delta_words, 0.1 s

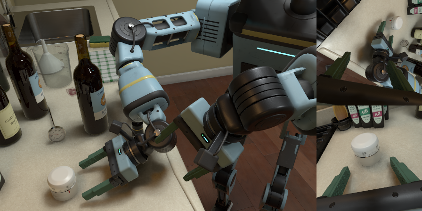R -177 549 427, -87 40 -27, -29 1 96, 86. L 32 398 362, -52 82 24, -61 -56 57, 78. Camera 574, 0 61 79, 100 0 0

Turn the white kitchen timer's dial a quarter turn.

R left 19 down 3 near 6 close 3 L right 0
